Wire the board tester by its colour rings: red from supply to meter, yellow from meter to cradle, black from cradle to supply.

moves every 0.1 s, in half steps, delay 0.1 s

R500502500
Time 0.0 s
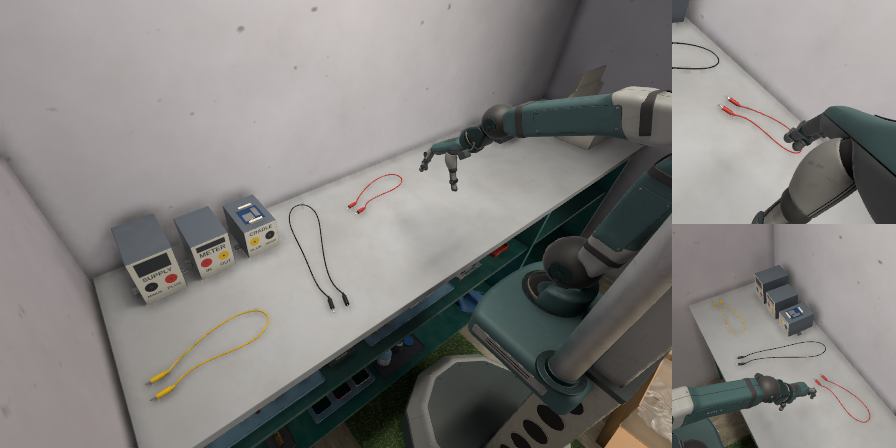C541 R574637460500600500444500583096t515488623i521606624m504606625e641558369

Rm500498500
Ri498500500m500481499
Ri496500500m500456485
Ri495500500m501444462
Rm502457456
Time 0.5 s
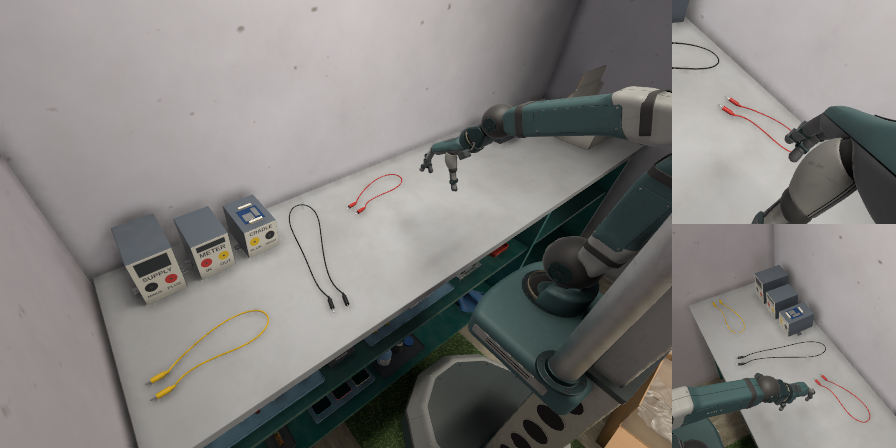C541 R574637460500600500444500583081t515488623i518606624m504563611e641558369

Ri498500500m502481467
Rm501495486
Rm501498493
Rm500500495
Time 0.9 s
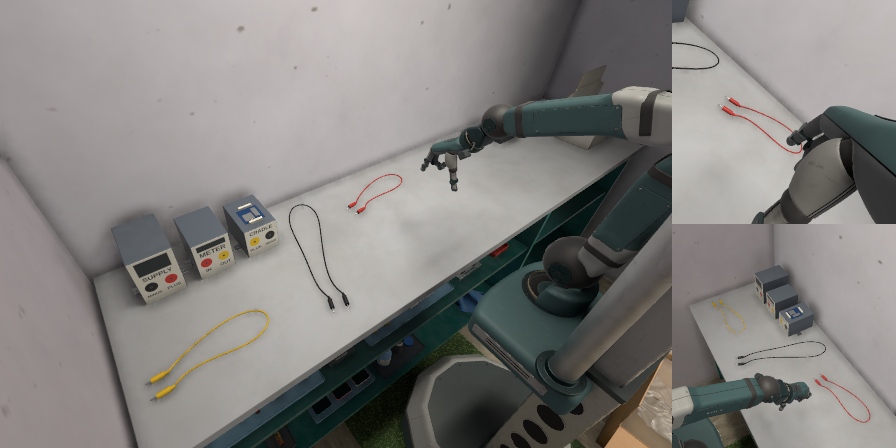C541 R574637460500600500444500583072t515488623i516605624m506543578e641558369

R500500500
R500492500e501490498
R500480500e501478498
R500470500e501466498
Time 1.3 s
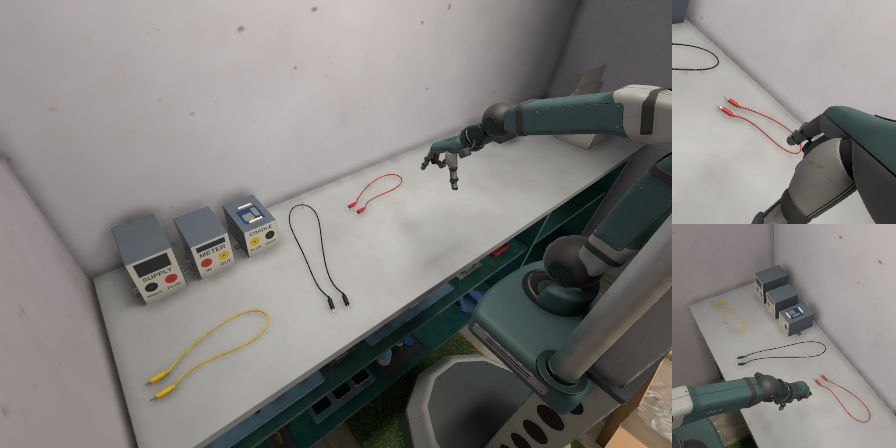C541 R574634460499600500444500583072t515488623i516605624m506544574e641556369

R500462500e501460498
R500454500e502458496
R500452500e503458495
R500454500e503460495
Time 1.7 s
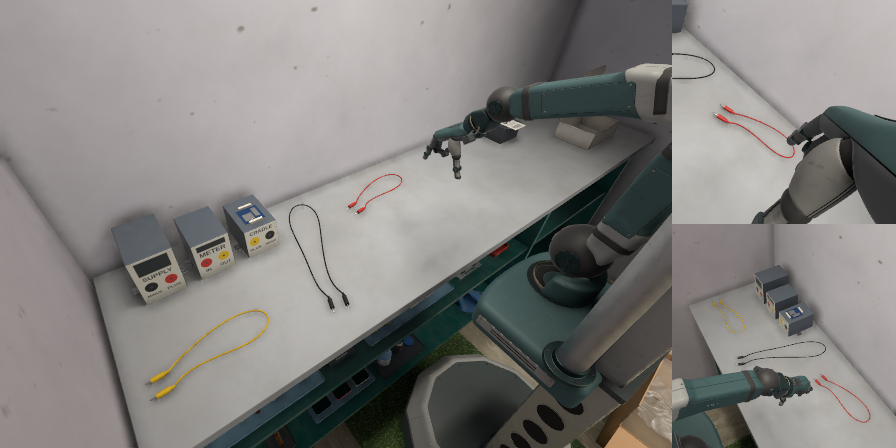C541 R574624460499600500444500583072t515488623i516605624m506544574e642547369

R500460500e502460496
R500462500e501460498
R500462500e501458498
R500460500e501458498
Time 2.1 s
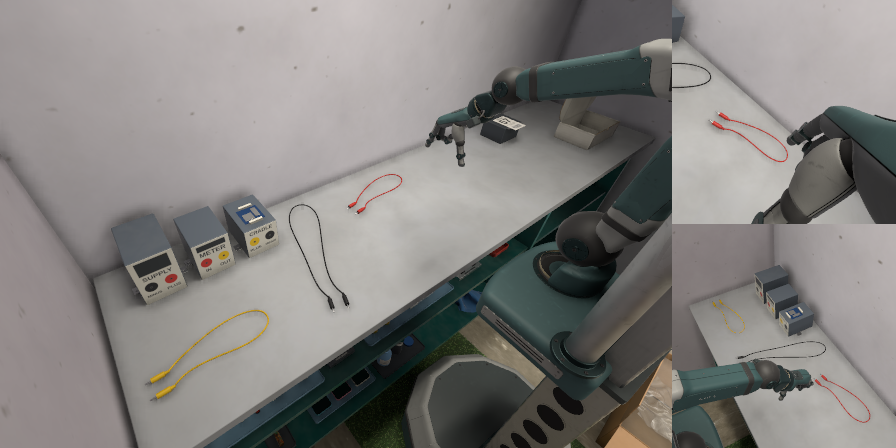C541 R574615460499600500444500583072t515488623i516605624m506544574e642538369

R500462500e501458498
R502462501e501458498
R502460501e501458498
R500458500e501458498
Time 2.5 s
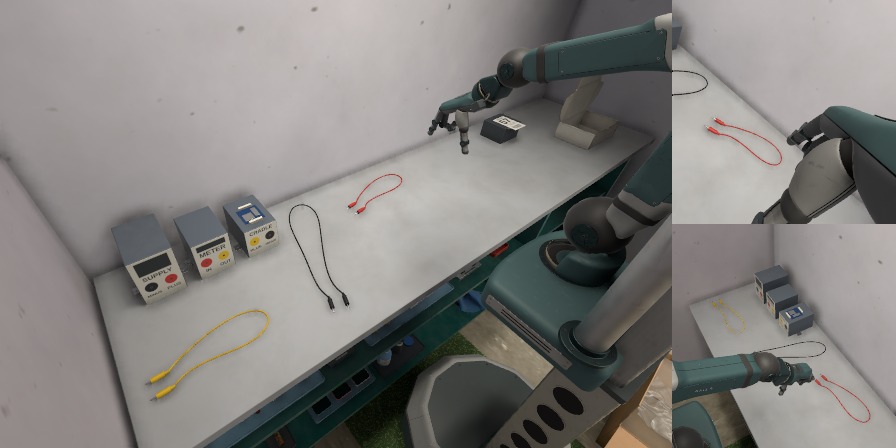C541 R574607460500600500444500583072t515488623i516605624m506544574e642531369

R500460500e501458498
R500462500e501458498
R500460500e501458498
R500460500e501458498
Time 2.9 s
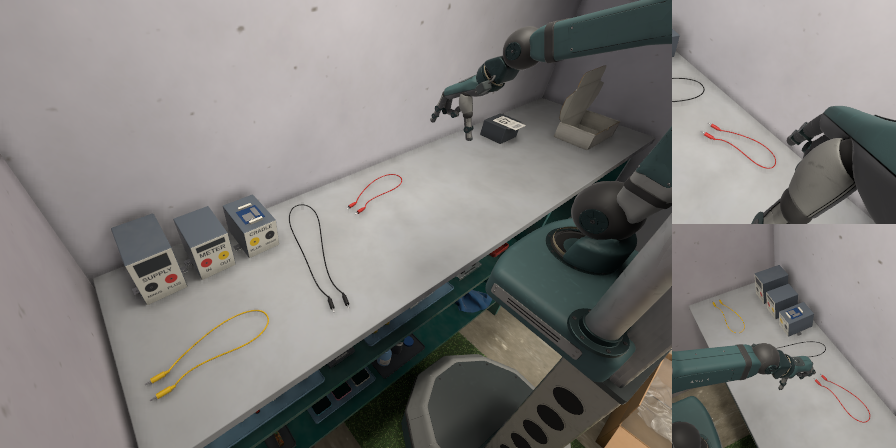C541 R574598460500600500444500583072t515488623i516605624m506544574e642522369

R500460500e501458498
R500462500e501458498
R500464500e501458498
R500468500e500458500
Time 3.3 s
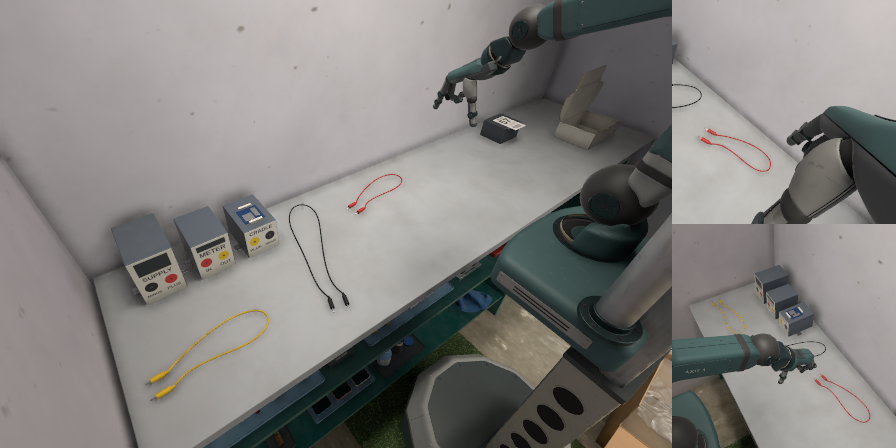C541 R574589460500600500444500583072t515488623i516605624m506544574e642513369

R500478500e499464502
R500488500e500478500
hold
hold
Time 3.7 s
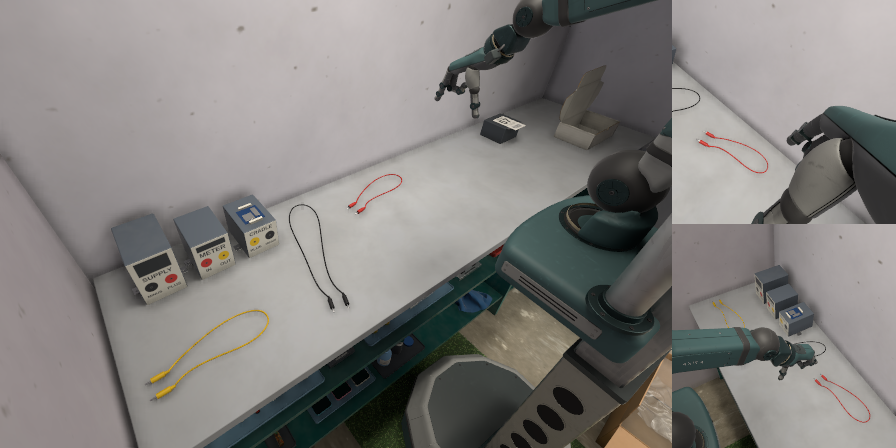C541 R574585460500600500444500583072t515488623i516605624m506544574e641505369

hold
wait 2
R509522516502504501500t500510501i499490501
R521544534505510503500t500512501i499489501
R530564550507516504500t500513501i500487501
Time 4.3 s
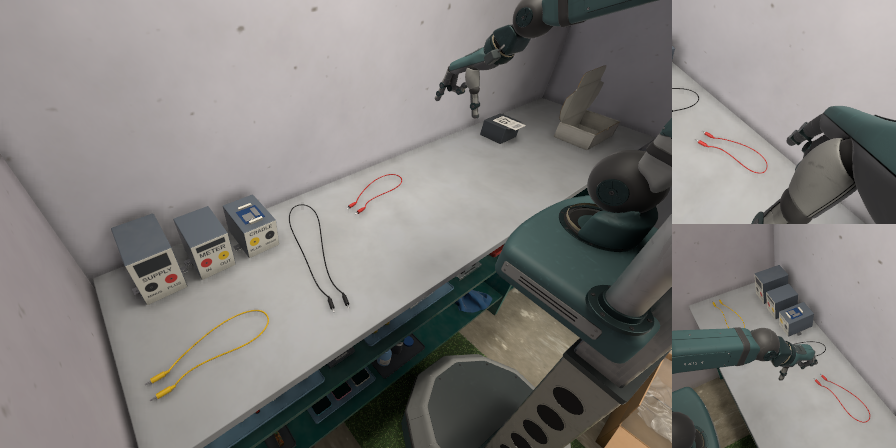C541 R575586461499600500445499584069t515490624i516603625m506544574e641505370

R541576560509518505500t500510497i500487491
R550584565511520506500t500511491i500487486
R554586565512520504500t501513483i501488483
R557586564512520504500t500510485i501491489
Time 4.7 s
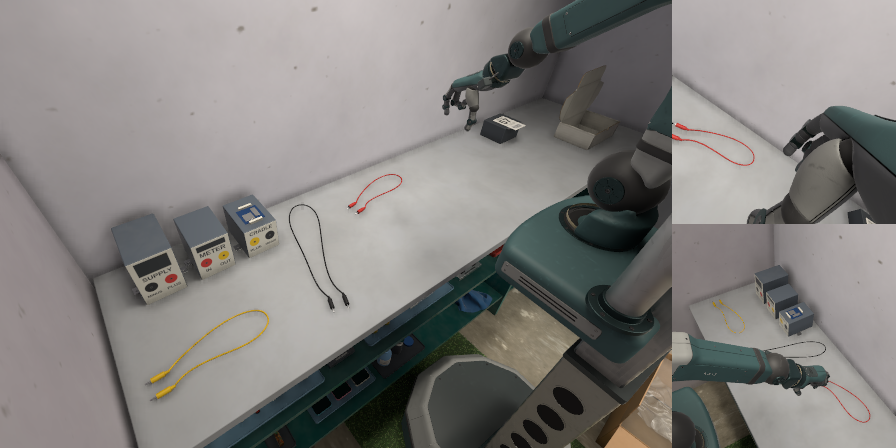C541 R584603475496600507458492590039t516508619i515581615m506544574e631504384

R560584561512520504500t501511490i502490496
R564582559512520504500t500511496i501490499
R568584556512520502500t501510499i500495500
R571582554512520502500t500502500i500496500
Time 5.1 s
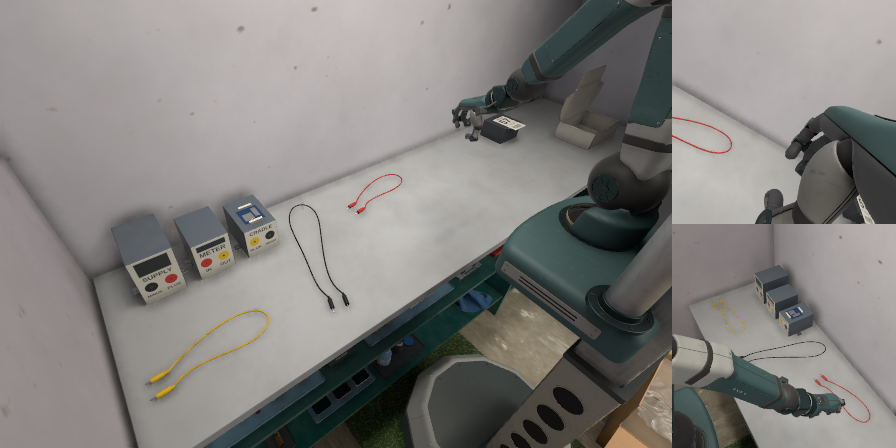C541 R595621488494599515472484595020t517522607i517569608m506544574e626506404

R569578550512518502500t500499500
R558564540509514500500t500499500
R543544525507510499500t500503500
R525524513504506500500t500501499i500498499
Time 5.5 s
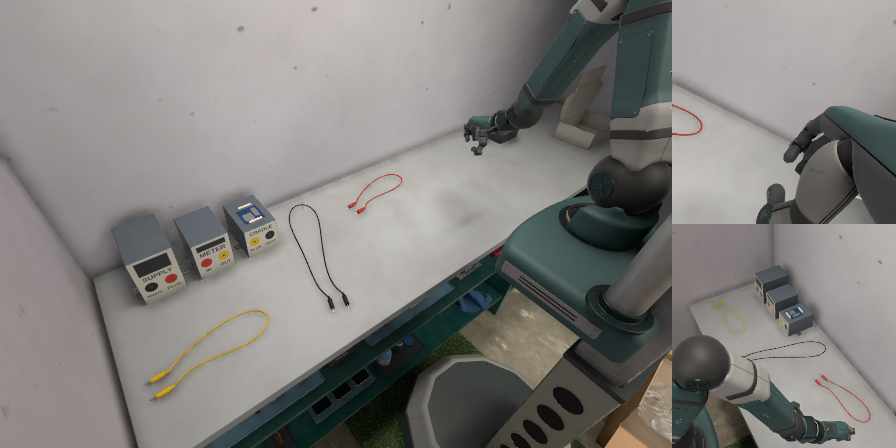C541 R608635497496597523483477596017t517523607i517567608m506544574e625513421

Rt501504498i501495498m500500498
Rt500501499i500498499m500499500
Rt501504499i501497499m500500498
Rt500500501i499503501m500500502
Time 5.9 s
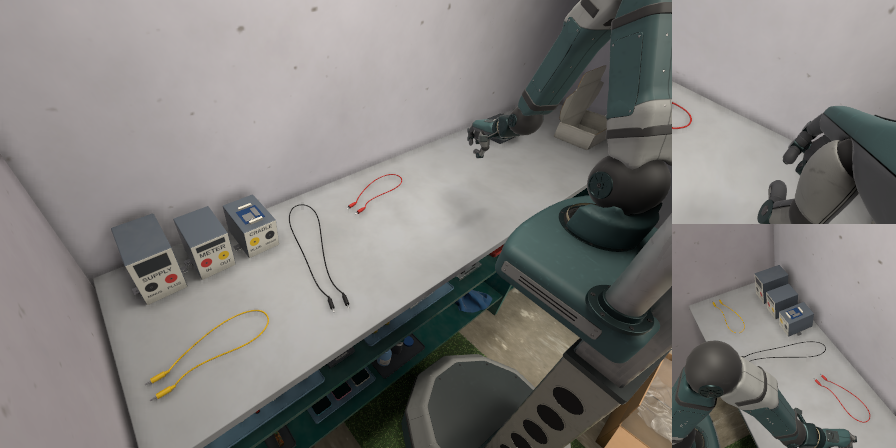C541 R610637498496597524485475596011t517528605i518564607m506543573e625514423

hold
Ri499503501m500500502
R502504501
hold
hold
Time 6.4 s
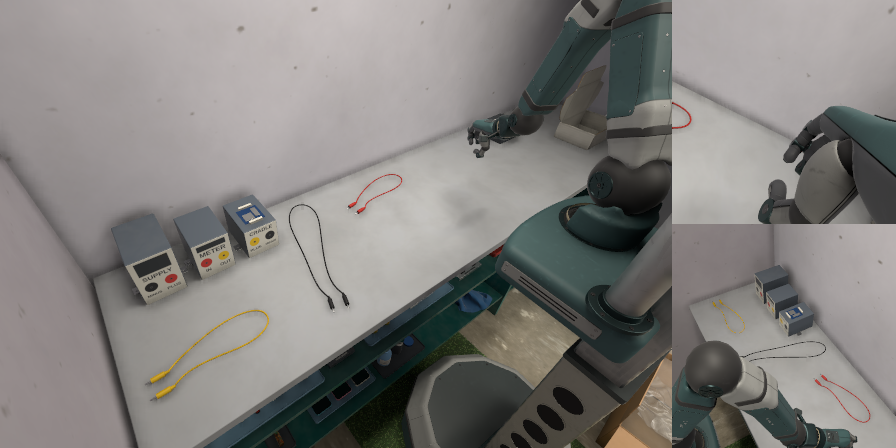C541 R610637498496597524485475596013t517527606i517567608m506543575e626514423

hold
B499500503
B498500510
B496500521
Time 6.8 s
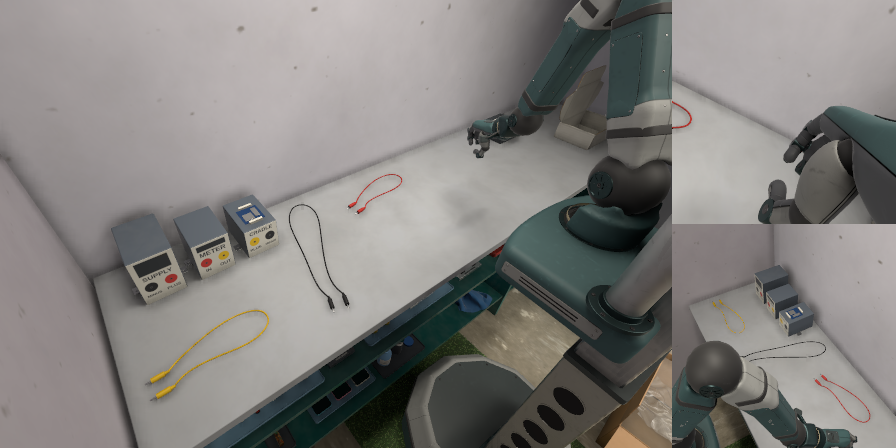C541 R609637498496597524484476596013t517527606i517567608m506543575e625514423

R498502499 B493500533
B491500544
B489499553
B488499561
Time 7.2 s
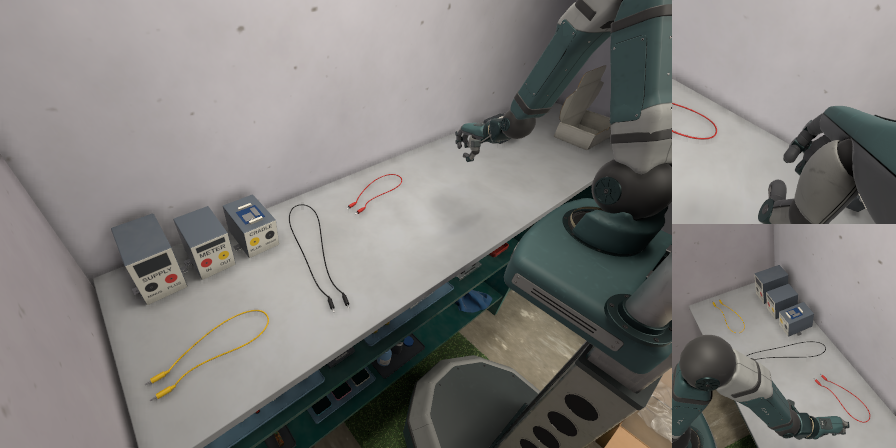C541 R595637490493597523472476593013t517527606i517567608m506543575e621514417

R498502499 B486499567
B485499573
B484499577
B484499579
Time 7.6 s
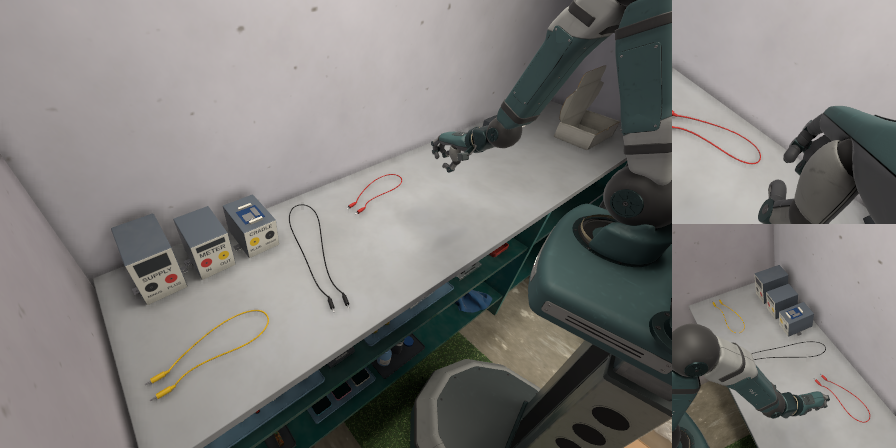C541 R574637473488597521453476585013t517527606i517567608m506543575e615514407

B483499579
B483499578
B484499576
B486499572
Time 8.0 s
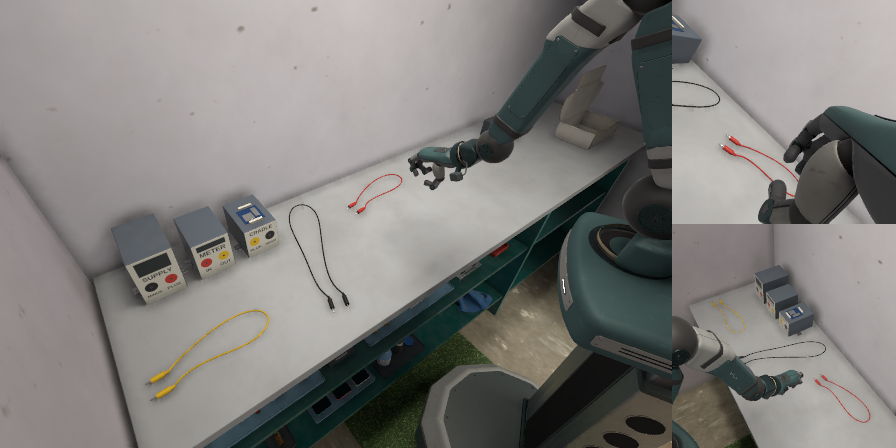C541 R557637449483597518434475571013t517527606i517567608m506543575e612514395

B487499566
B488499558
B489499549
R500502500 B491499540
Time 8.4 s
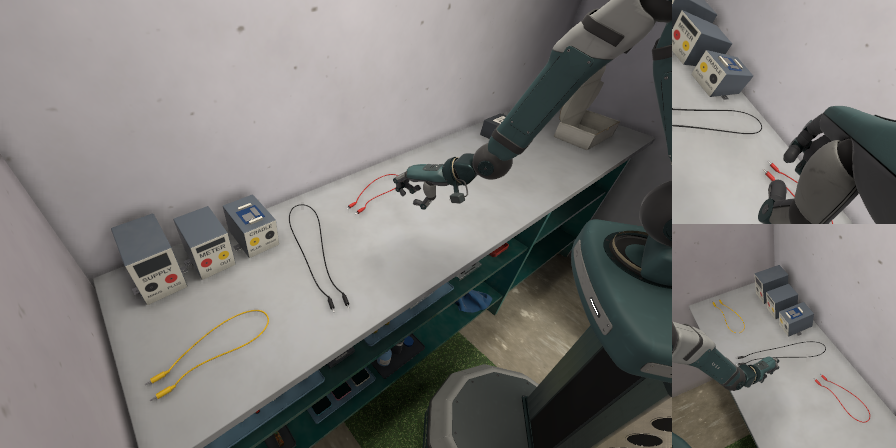C541 R548637429480597515423475559013t517527606i517567608m506543575e611514386

B494500529
R499502502 B497500518
B499500508
R501502503
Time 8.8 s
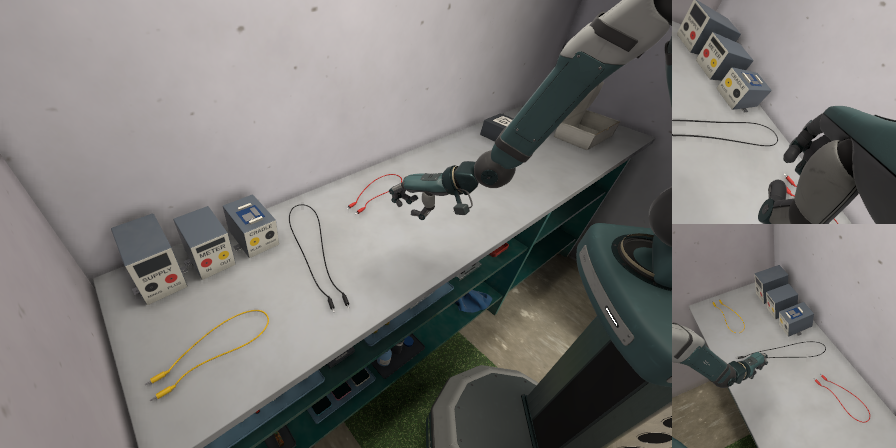C541 R545637422480597513419475554013t517527606i517567608m506543575e612514382

B499500502
B499500504
B499500506
B499500507
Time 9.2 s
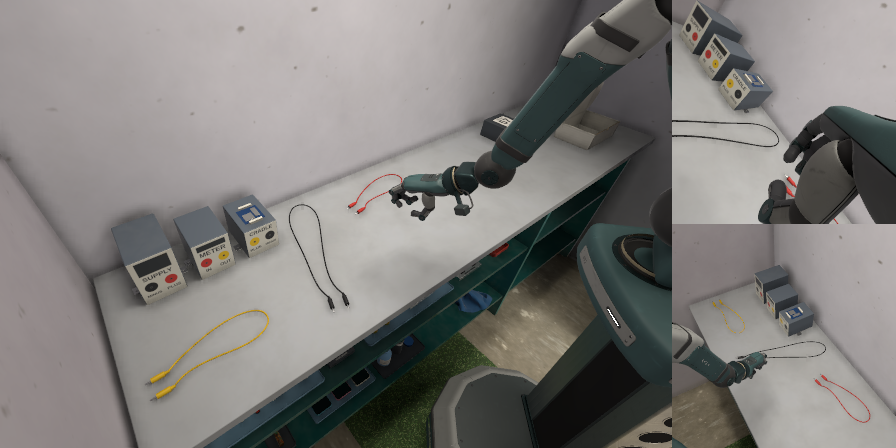C541 R545637421479597513419475553013t517527606i517567608m506543575e612514382

B498500508
B498500510
B498500511
B497500512
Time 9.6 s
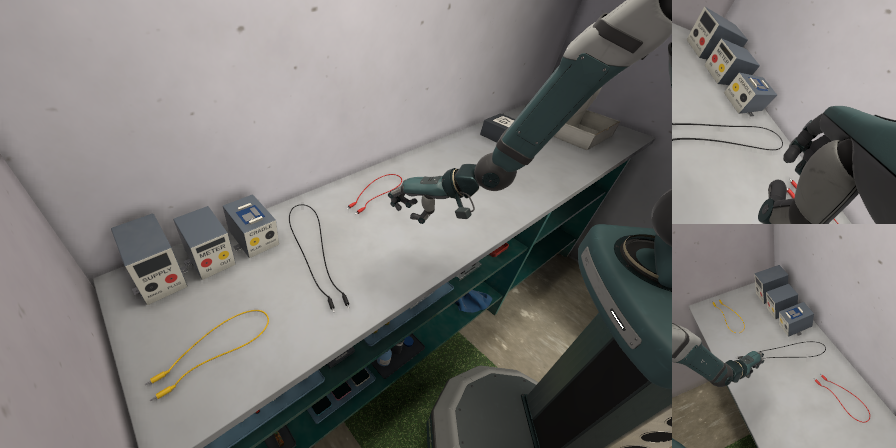C541 R544637417479597513417475551013t517527606i517567608m506543575e612514380

B497500513
B497500514
B497500515
B497500516
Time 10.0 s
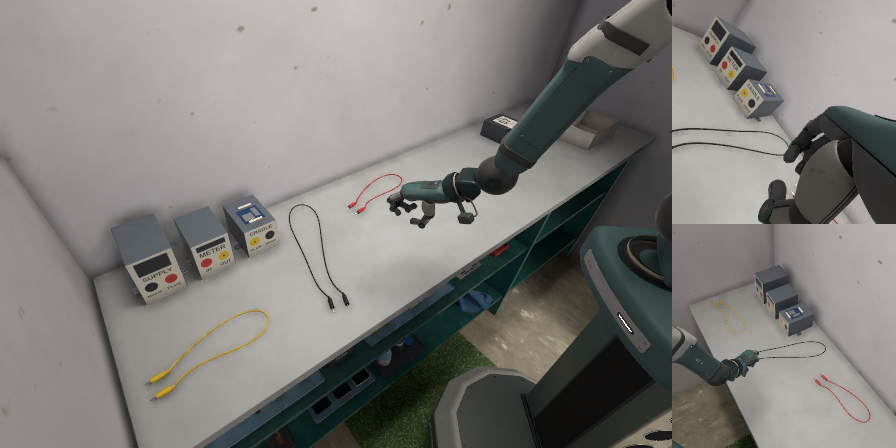C541 R543637412479597512415476547013t517527606i517567608m506543575e612514378

B497500517
B496500517
B496500518
B496500518
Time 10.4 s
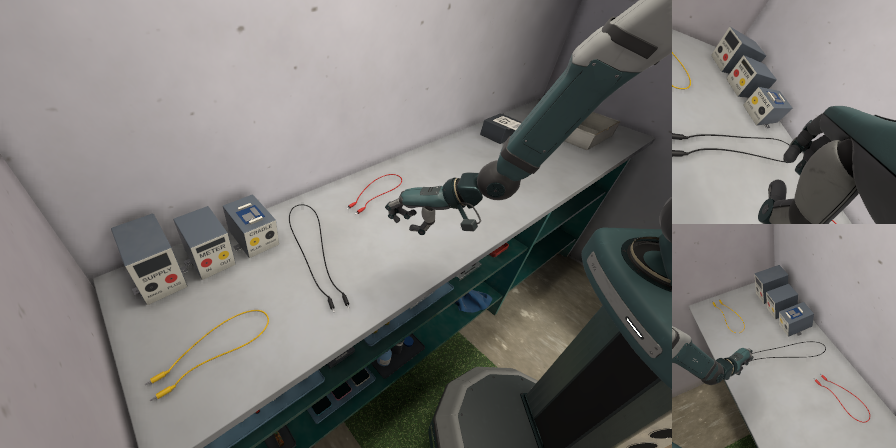C541 R542637406478597511413476543013t517527606i517567608m506543575e613514375

B497500518
B496500518
B496500518
B496500517
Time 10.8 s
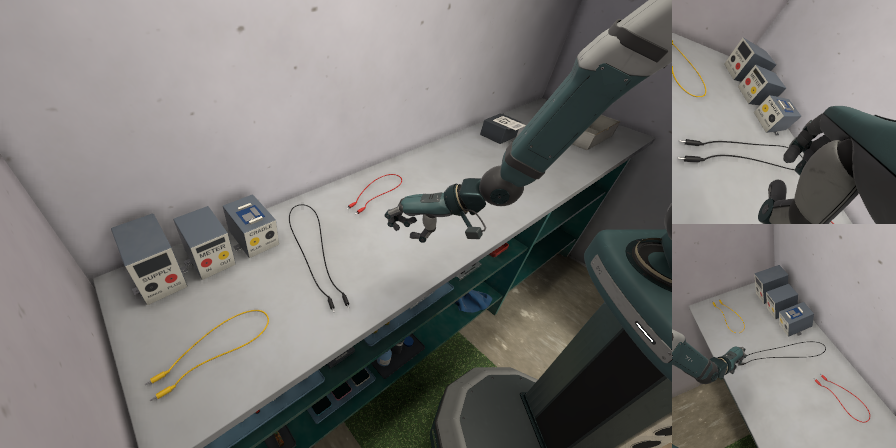C541 R541637399477597510411476538013t517527606i517567608m506543575e614514373

B497500517
R498504499 B497500516
B497500516
B497500515
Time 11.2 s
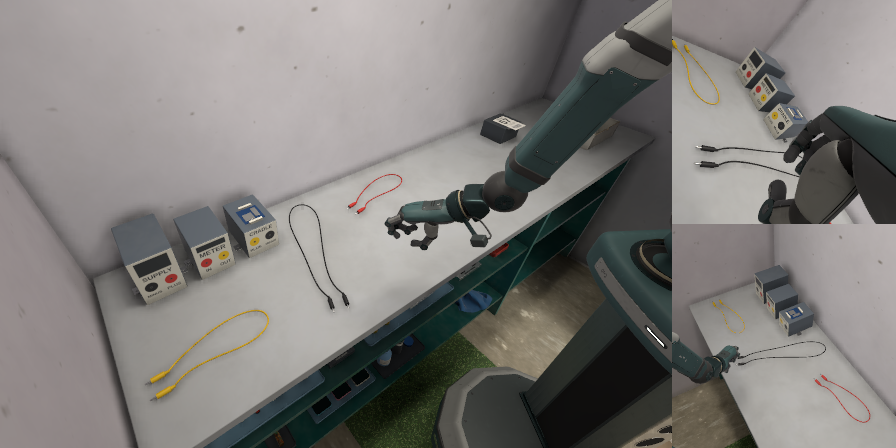C541 R541637393477597508409476534013t517527606i517567608m506543575e614514370

B497500514
B497500513
B497500512
B498500511
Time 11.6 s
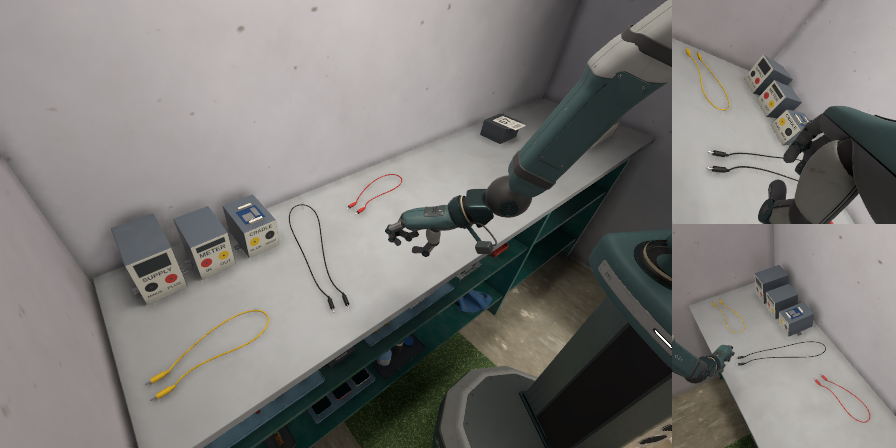C541 R541637388477597507408475530013t517527606i517567608m506543575e615514368

B498500509
R500502500 B498500508
B499500506
B499500505
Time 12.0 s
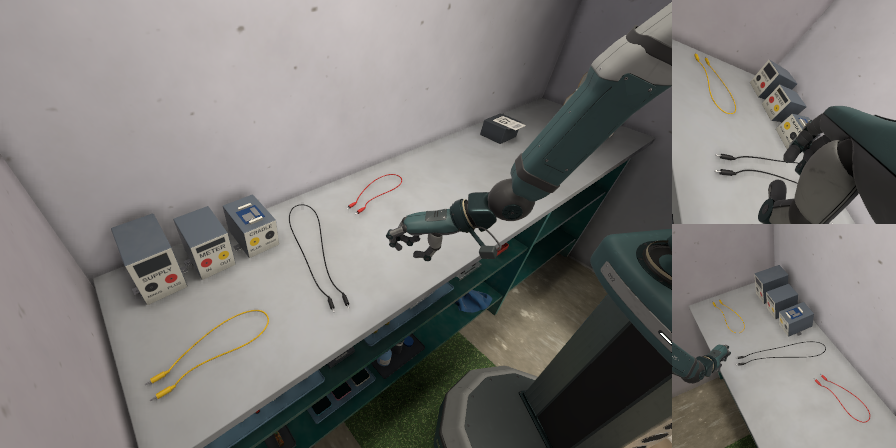C541 R541637385476597507407475528013t517527606i517567608m506543575e615514367

B499500504
hold
hold
hold
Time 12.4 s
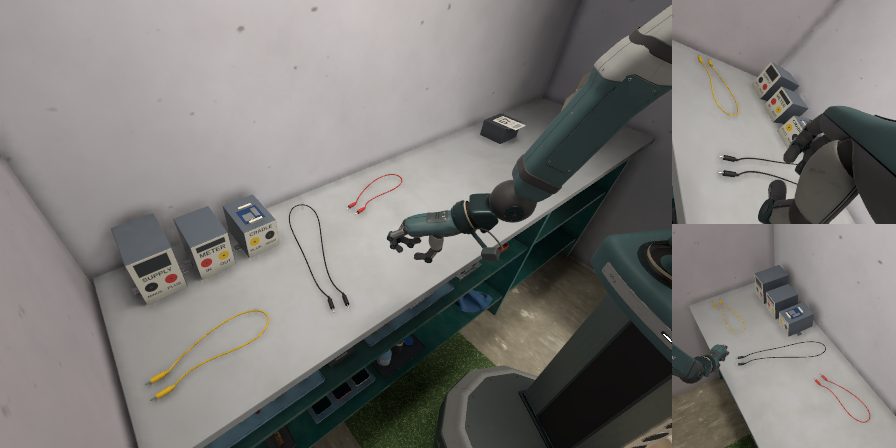C541 R541637384476597507407475527013t517527606i517567608m506543575e616514366

hold
hold
hold
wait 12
R508502524500506500500
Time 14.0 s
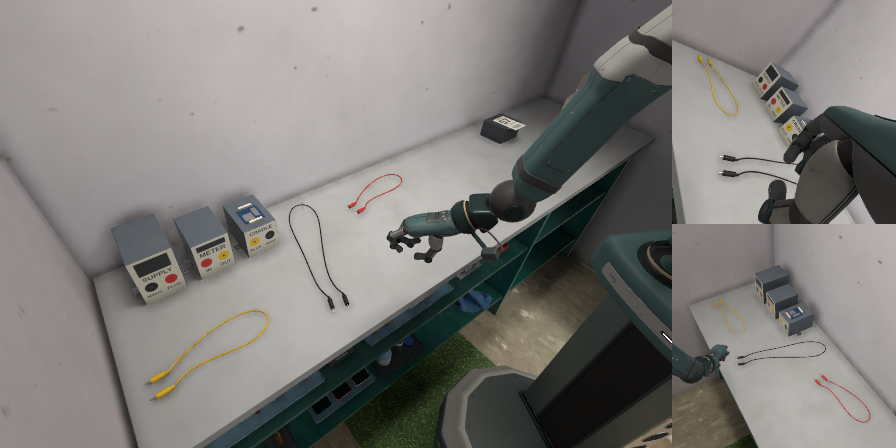C541 R541637384476597507407476527013t517527606i517567608m506543575e616514366

R516502551500514500500
R525502577500520500500
R535504593500524500500
R543504602500526500500
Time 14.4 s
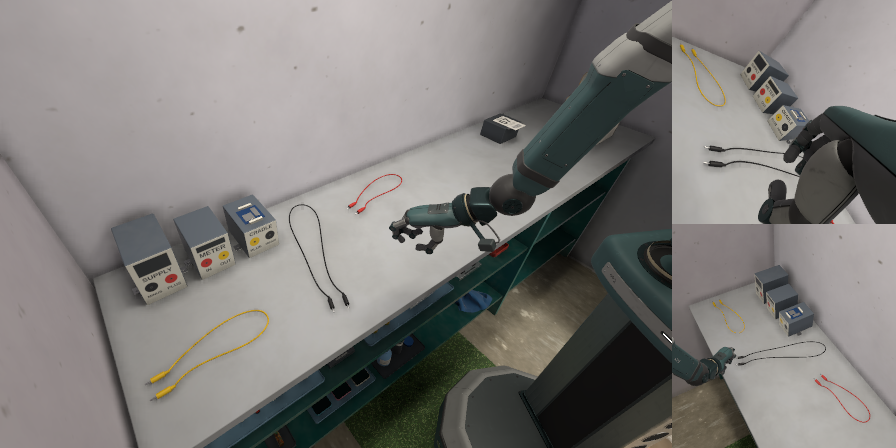C541 R545637396477597509410476537013t517527606i517567608m506543575e617514371

R550504603500528500500
R557502602502528501500
R562502601503528499500
R563502594501526498500
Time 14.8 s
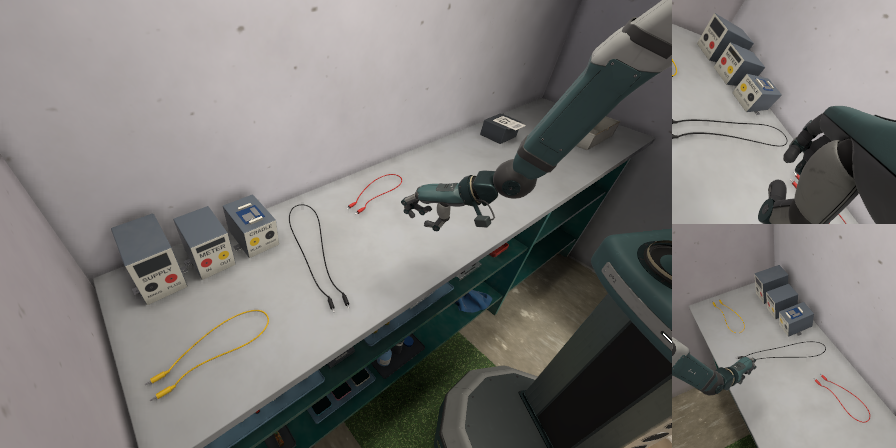C541 R553637415479597513419475552013t517527606i517567608m506543575e620514377

R563502586501526498500
R555504567501520498500
R540504548503514499500
R522502527502508501500
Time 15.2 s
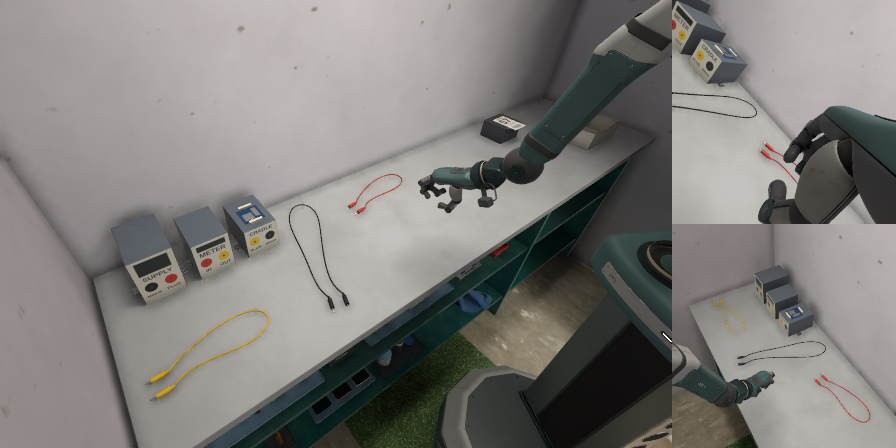C541 R566637433482597516429476567013t517527606i517567608m506543575e625514383

R511502510
hold
hold
hold
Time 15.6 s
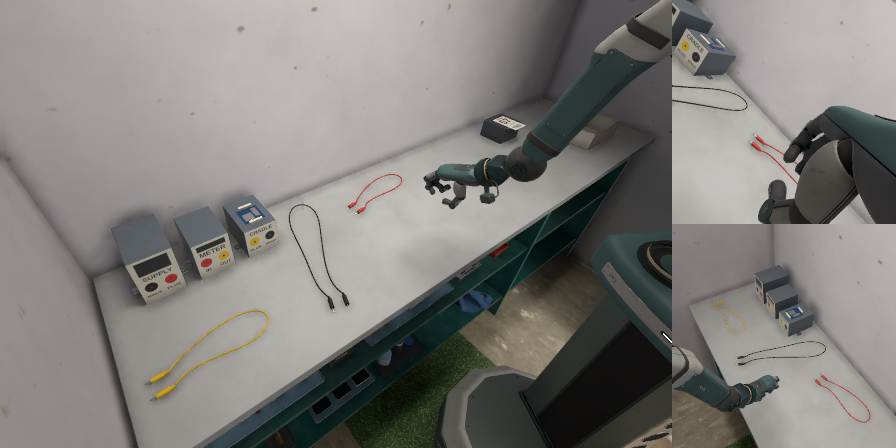C541 R568637435482597517431475568013t517527606i517567608m506543575e625514384

B504500502
B512500507
B521500512
R496504500 B529500517
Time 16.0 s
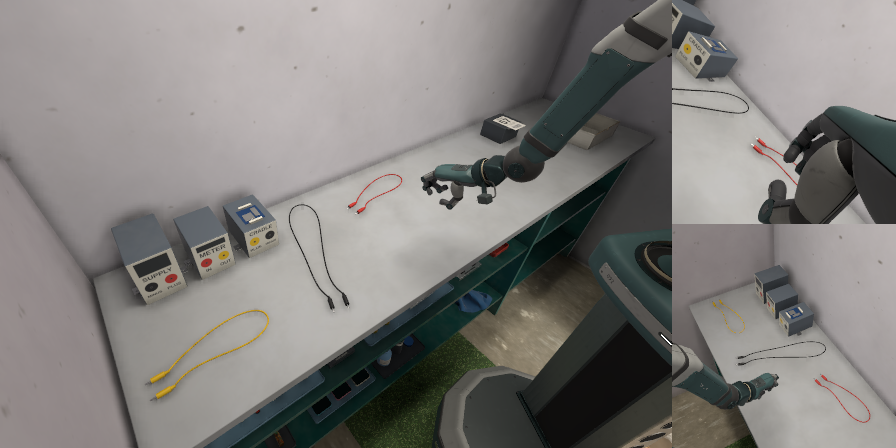C541 R563637432482597517430475567013t517527606i517567608m506543575e620514382

B537501522
B544501526
B551501528
B557502531
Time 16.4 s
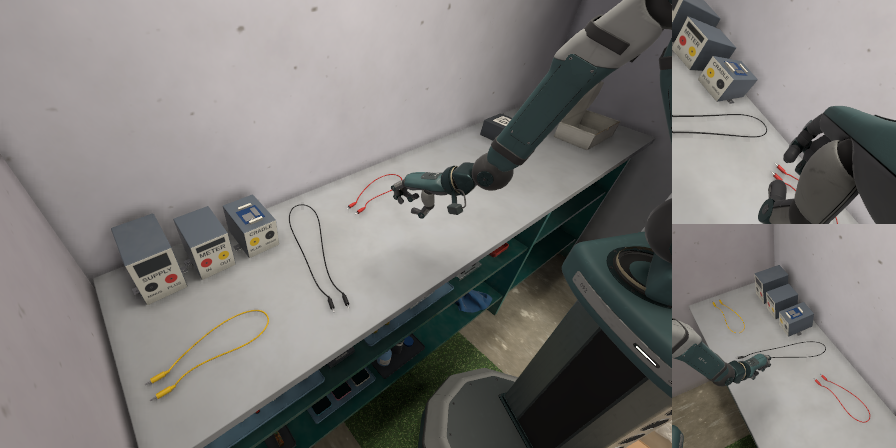C541 R540637421481597516425475562013t517527606i517567608m506543575e601514376

R498502499 B561502536
B565502537
B568502538
B571503540
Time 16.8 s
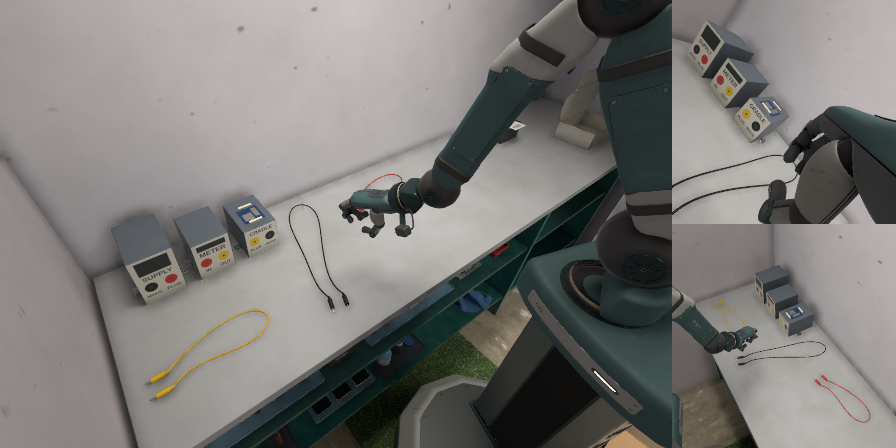C541 R506637401479597513419475553013t517527606i517567608m506543575e572514362

B572503541
B571503539
B570503538
B568502537
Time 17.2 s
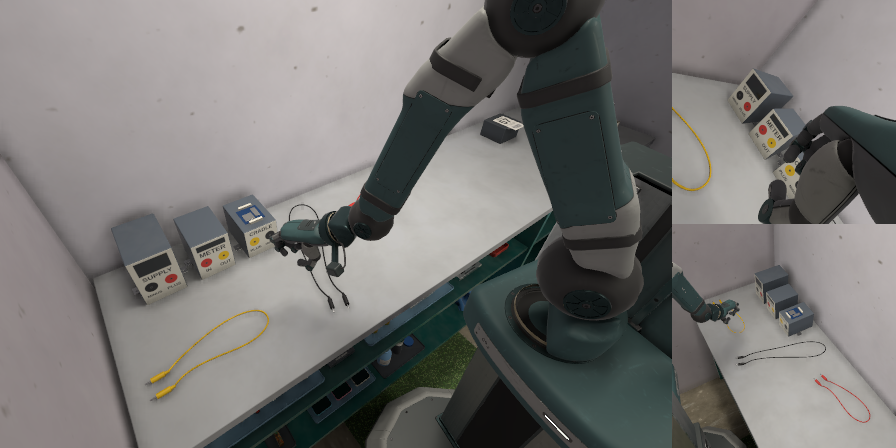C541 R469639372479597511413476543013t517527606i517567608m506543575e543514344

B565502535
B560502534
B554502532
B549502527
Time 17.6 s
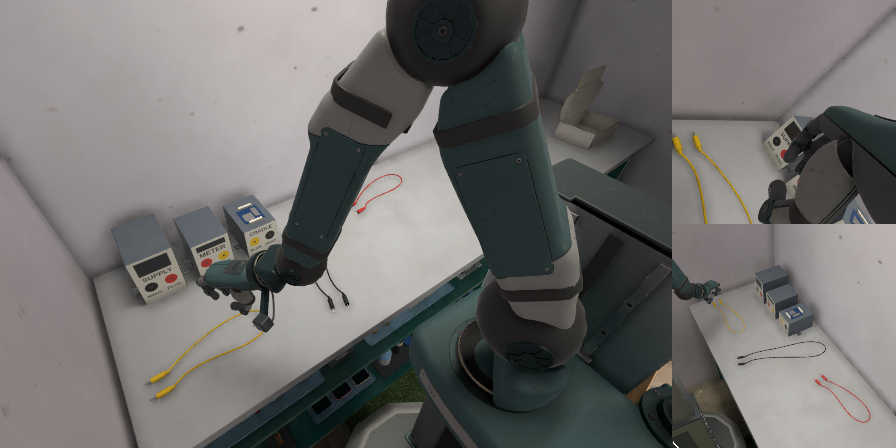C541 R444637346477597509409475534013t517527606i517567608m506543575e521513325

B542502523
B535501519
B525501514
B517501509
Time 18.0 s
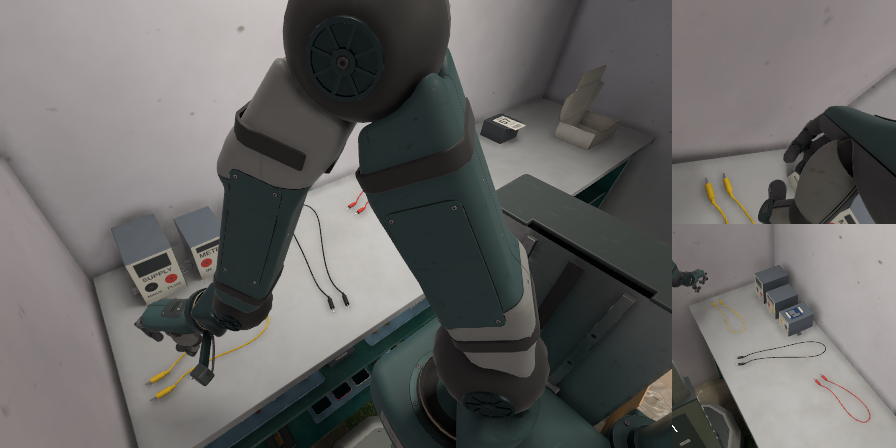C541 R430637329477597508407475528013t517527606i517567608m506543575e508513313

R510500523 B509501505
B504501499
B502500489
B503500475
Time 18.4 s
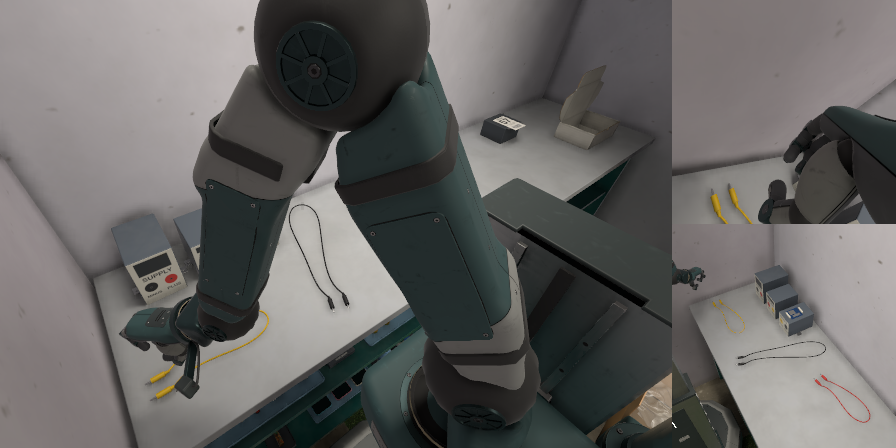C541 R429637329476597508408475529013t517527606i517567608m506543575e506513312

R507502522 B505500461
B506500449
R509502521 B507500438
B508500431
